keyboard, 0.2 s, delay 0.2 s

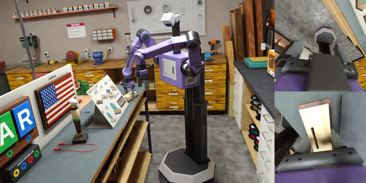R -134 683 1949, 0 100 0, -88 0 47, 58. L -8 479 1503, 0 100 0, -41 0 91, 94. Base. Camera 718, -3 32 95, 100 10 0

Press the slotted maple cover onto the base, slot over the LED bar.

R> f6 x10
